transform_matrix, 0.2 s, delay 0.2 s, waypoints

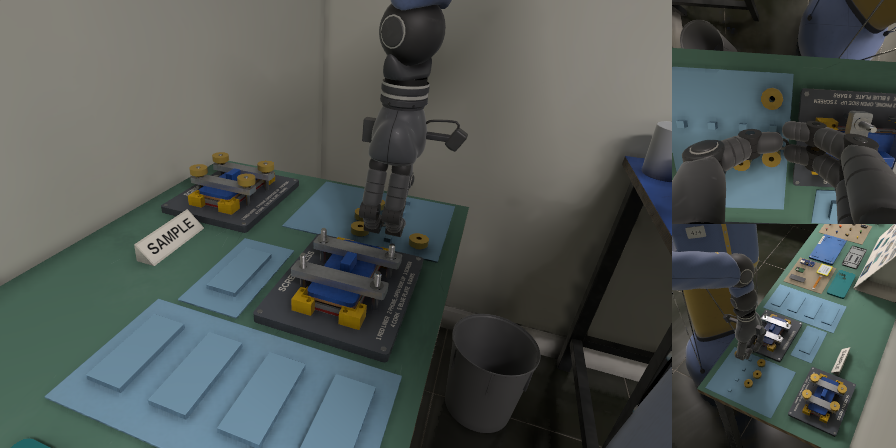R 555 -10 841, 0 1 -100, -64 77 1, 0, tips 0 -13 158, 15 7 159, -15 11 161. Camera 114 341 1157, 75 -44 -50, -49 -87 4
matrix: -0.771 -0.637 -0.003 0.555 -0.637 0.771 0.005 -0.010 -0.001 0.006 -1.000 0.841; gripper: 0.000; thumb: 0.000 -0.013 0.158; index: 0.015 0.007 0.159; middle: -0.015 0.011 0.161

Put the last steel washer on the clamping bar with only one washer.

matrix: -0.763 -0.647 -0.003 0.529 -0.647 0.763 0.004 0.068 0.000 0.005 -1.000 0.863; thumb: 0.000 -0.012 0.157; index: 0.015 0.008 0.159; middle: -0.015 0.007 0.159
